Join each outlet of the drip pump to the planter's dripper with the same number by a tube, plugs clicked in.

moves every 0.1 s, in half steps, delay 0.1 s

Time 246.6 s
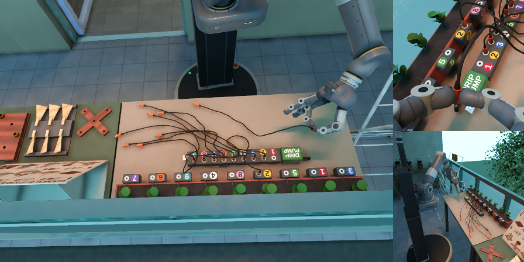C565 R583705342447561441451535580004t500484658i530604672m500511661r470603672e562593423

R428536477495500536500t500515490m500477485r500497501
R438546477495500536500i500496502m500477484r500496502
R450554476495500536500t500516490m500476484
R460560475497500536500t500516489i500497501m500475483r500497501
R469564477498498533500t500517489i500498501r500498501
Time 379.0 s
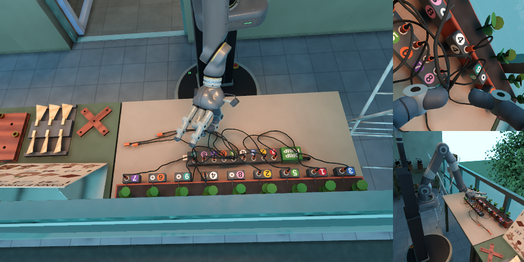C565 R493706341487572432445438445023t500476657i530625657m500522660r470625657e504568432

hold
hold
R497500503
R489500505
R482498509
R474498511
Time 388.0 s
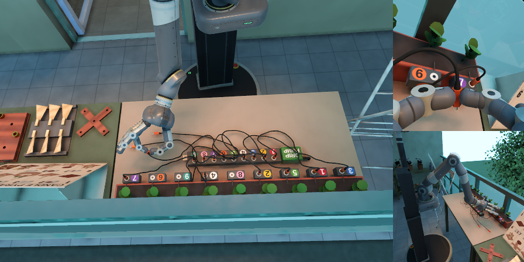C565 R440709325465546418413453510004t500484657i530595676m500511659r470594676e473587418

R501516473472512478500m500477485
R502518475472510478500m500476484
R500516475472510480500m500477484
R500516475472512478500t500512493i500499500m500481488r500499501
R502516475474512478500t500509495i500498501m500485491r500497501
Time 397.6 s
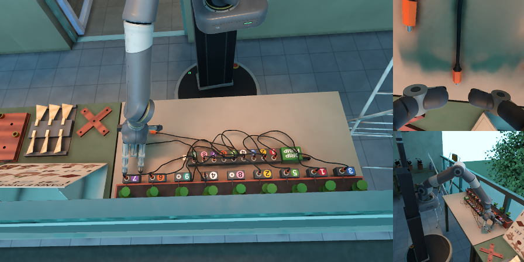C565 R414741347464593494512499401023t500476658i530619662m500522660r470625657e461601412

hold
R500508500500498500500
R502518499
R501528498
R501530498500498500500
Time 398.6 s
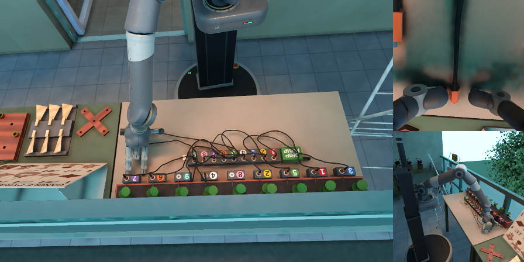C565 R415749347465593493514497401023t500476658i530623659m500522660r470625657e460607409

Ri500499501
Rt500500501i500498502
Ri500498501
Rt500503501i500500499m500496500
R501504502t500504500i500499500m500495500
R501502502t500504500m500495500
Rt500504500m500495500
Rt500503500i500501499m500495500
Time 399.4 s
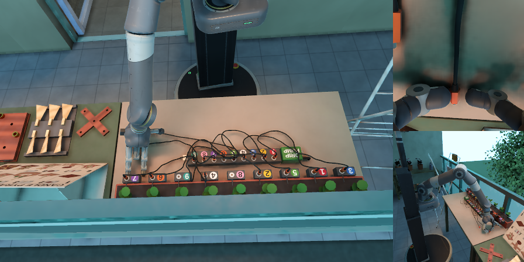C565 R415749346465593492514497401015t500479658i530624658m500518660r470625657e460607409

Rt500503500m500495500
Rt500504500m500495500
Rt500504500m500495500
R501502504t500500499m500499500
R501498504t500502498i500499501m500494497r500497502
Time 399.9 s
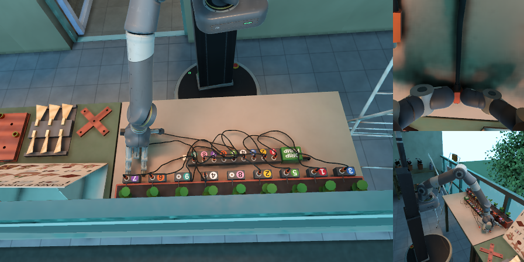C565 R415749346465593492514497401006t500483658i530624657m500512661r470625657e460607409

R501492504t500503497i500497502m500493495r500495504
R501482504t500505497i500497503m500492495r500494505
R503472503500502500500i500497502m500491495r500494505
R509462502495508495500t500506497i500499501r500493505
R513454503492516492500t500507497i500497502m500490495r500492506
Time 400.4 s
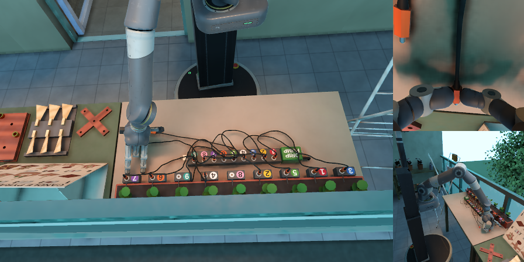C565 R415745347465593493513498401006t500482658i530618663m500512660r470619662e461604411

R514452507489524488500i500498502m500490495r500492505e489466538
R516454506484528488500t500508496i500496503r500492505
R517458504482528486500i500494504m500488494r500492505
R519458503482528486500t500509495i500496503m500487493r500494504
R520458505482528486500i500496502r500493504
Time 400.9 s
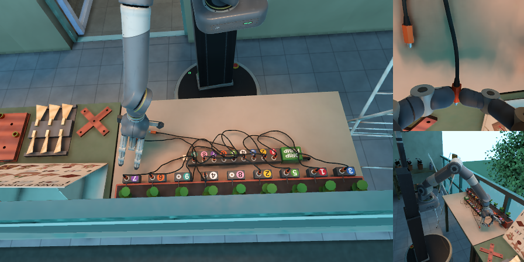C565 R420733348472595487490484402004t500483658i530613667m500511660r470607669e460594420

R520458505480528487500i500496503m500487492r500492504
R519458503480528489500t500510494m500485491r500493504
R523458500480528489500t500510495i500495503m500487492r500495503
R525460500479528489500t500511493i500500499m500484490r500497502
R524462498479526489500t500510494i500501499m500485491r500497501
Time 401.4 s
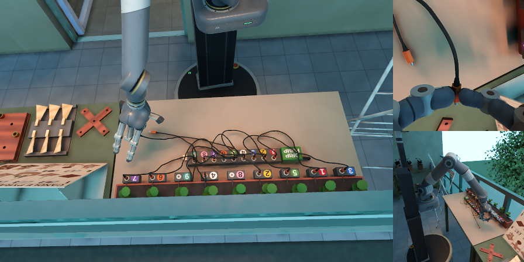C565 R426721349478595476462469413004t500483659i530607671m500510660r470598675e463583430

R527462493479526489500t500511493i500498501m500484490
R528464489477526490500t500511494i500493504m500485491r500498501
R531468486475524490500t500511493i500494503m500484490r500499500
R533470483475524490500t500513492i500496502m500482488
R531474477475524490500t500514491i500497501m500480487
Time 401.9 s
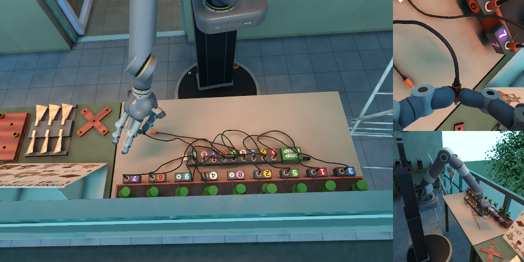C565 R433710346479589460438457435004t500483659i530601674m500510660r470594677e471575436

R535478474475522490500t500515491i500497501m500479487r500502499
R534482473475520490500t500515490m500478486r500503499
R534484471473522491500t500516490m500477485r500504498
R533488467471522491500i500501499r500504499
R533490467471520491500t500517489m500476484
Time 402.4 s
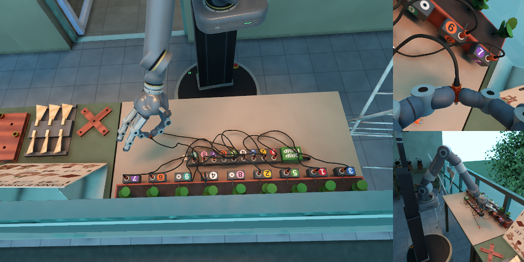C565 R442704339477579444422451462004t500483659i530597675m500510660r470596676e485571432

R531490467471518491500m500476483r500501500
R531492467471518491500e536510472
R533494467470518489500t500518487i500499501m500475483
R533494467470518489500t500519486m500475483r500499500
R530496465470516489500
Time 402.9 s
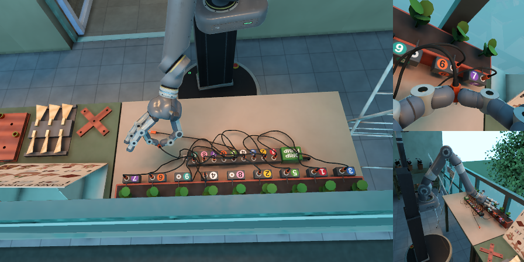C565 R451701330473565430413452489003t500483660i530598674m500509659r470598675e496573425

R530498465470514487500t500521484i500498501m500477486r500497501
R532504465470514487500
R528510466469516485500t500520485i500497501m500479488r500497501
R528516466469514485500t500520484
R525522469467512486500t500521483m500478487
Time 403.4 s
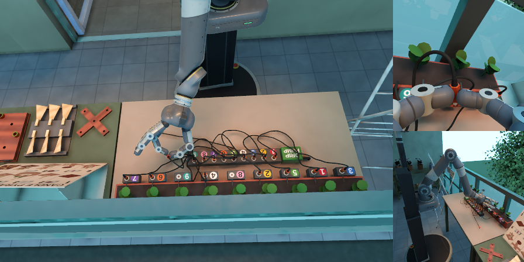C565 R460701319467546417408466518002t500482661i530596676m500508658r470595676e498580416

R520530472467512486500
R514536476469512485500
R509540479471512483500
R505544486471512483500t500520484m500480490
R501540489478510487500t500521483m500480489
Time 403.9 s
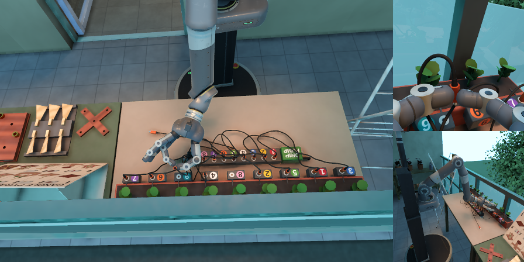C565 R465709311462526411408488537002t500482661i530594676m500508658r470594676e494597401

R502536491485506491500m500478488
R500526494491502496500t500519485i500499501m500483492r500499501
R501518496t500515490i500495502m500483491r500496502
R499508498t500512492i500496502m500487494
Ri500499500r500499500
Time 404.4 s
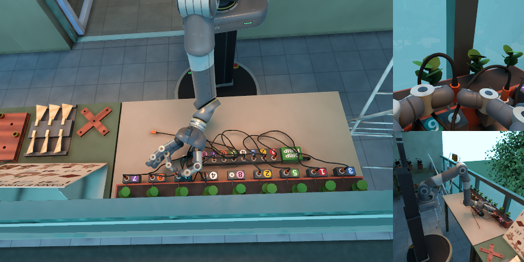C565 R465718309459517411409500542002t500482661i530593677m500508659r470593677e491610393

Ri500502499r500502499
hold
hold
R501504498
R503510495499498498500
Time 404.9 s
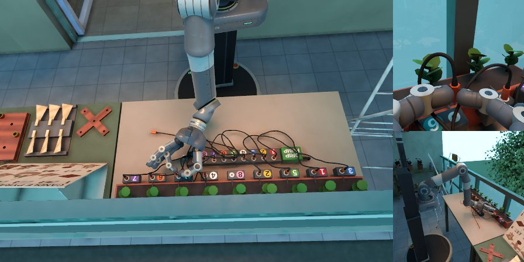C565 R465718309459517411409500542002t500482661i530593677m500508659r470593677e491610393

R502516493501494496500i500502499r500502499
R500520494501492496500e497514495
R496520499498492494500
R493520504498492494500
R482512511499494496500t500514491m500485492
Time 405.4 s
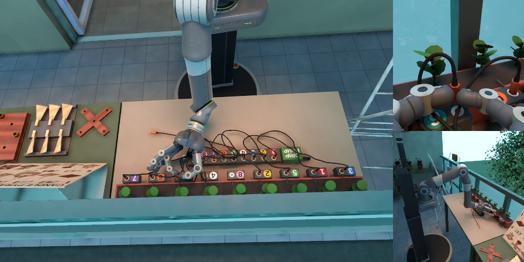C565 R465723308465518408407504537002t500482661i530594676m500508659r470594676e489613392

R475504517501496498500t500516490m500482490
R473502517t500514491i500499501m500485492r500499501
R475502517t500516489m500483490
R492502508500500500500t500518488i500500501m500480488
R509498496m500481488
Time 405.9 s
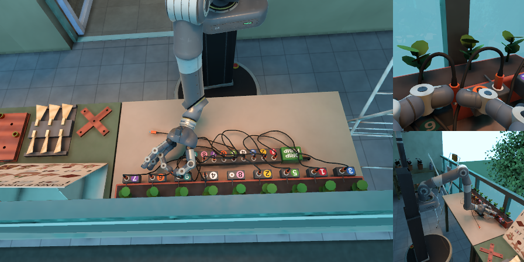C565 R459724312467520408406505534002t500482661i530594677m500507659r470594677e484613393

R520498489t500514491i500497501m500486493r500497501
R522498488t500513492i500499500m500488494r500499500
R520500491
R515500494m500487493r500502499
R507500496i500501499
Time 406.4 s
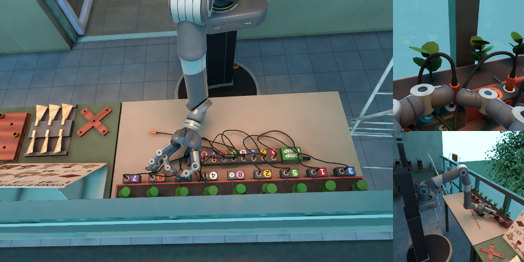C565 R464724309467519407406505534002t500482661i530593677m500507659r470593677e486613393

Rt500515490i500501499m500485491
Rt500517489m500482489
Rt500515490m500485491r500499500
R500498500t500513491m500487493
R500492500
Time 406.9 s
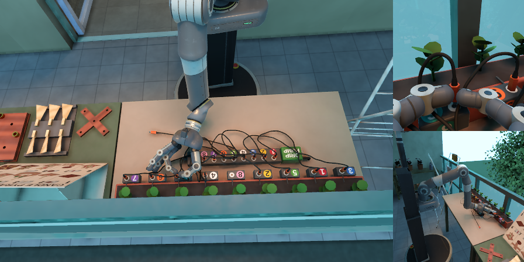C565 R464724309468519407406505534002t500482661i530594676m500507659r470594676e487613393

R499486498502502501500
R501478496505502503500r500501500
R503470495507502502500
R504468491507504502500
R505474486506504500500
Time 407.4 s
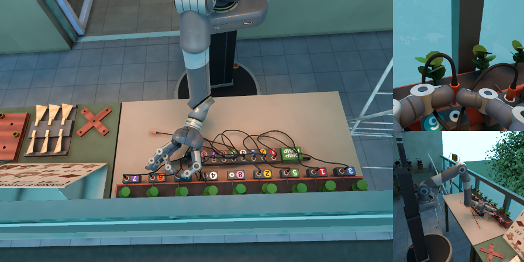C565 R465718308466522409407502536002t500482661i530594676m500507659r470595676e489608395

R506498484504502501500
R505522486
R501536498
R498534507
R495524512t500514490m500486492
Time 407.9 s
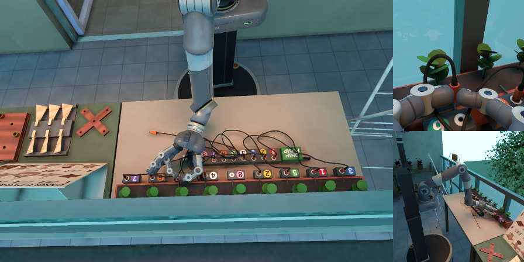C565 R466720305464524410407500537002t500482661i530594676m500507659r470596676e492608394

R493514512t500516489m500483490
R495504514t500513491m500487493r500498501
R497502511
hold
Rt500514490m500486492
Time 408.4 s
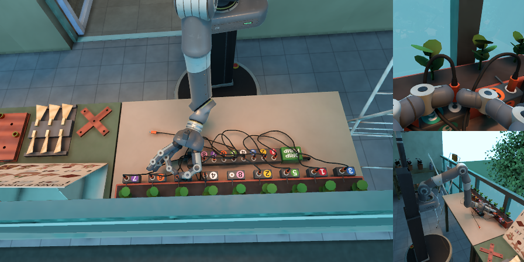C565 R465724308464524410407501537002t500482661i530594676m500507659r470594677e490611393

Rt500516489m500483490r500501500
Rt500518488m500481488
Rt500520486m500477485
R500504500t500522485m500475483
R500506500t500523484m500474482
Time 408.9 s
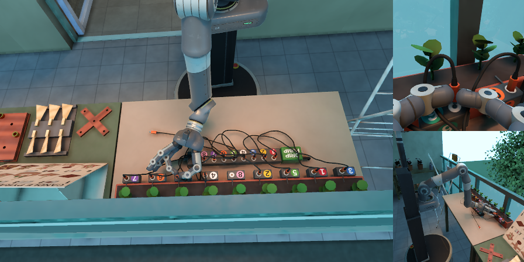C565 R465724308464524410407501537002t500482662i530594676m500507659r470595676e490611393

R500508500r500499500
R501512502
R501514502
R501518502
R500514500m500479486
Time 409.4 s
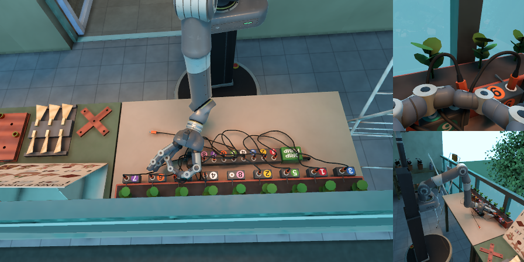C565 R465724309464524410407501537000t500485660i530594676m500502656r470594677e489611393

R500506500m500478485
R500504500
hold
hold
R500496500t500519487i500501500m500478485r500501500
R501490502t500513490i500508496m500486491r500508496
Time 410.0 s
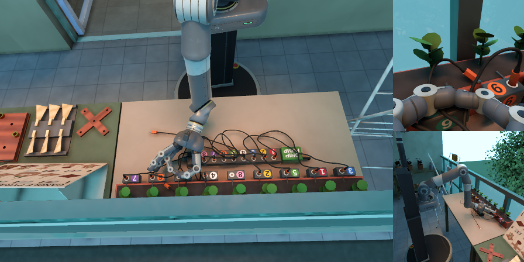C565 R465726309464524410407501537000t500486659i530594676m500503657r470594677e489613392

R499484502506502498500t500501496i500517491m500503499r500517491
R501480504515504494500t500493499i500523487m500515503r500522486e522454519
R503480503524506490500t500492499i500518489m500516504r500520486
R504482501532508488500i500515489r500515488
R506482498534508489500i500506495r500509493
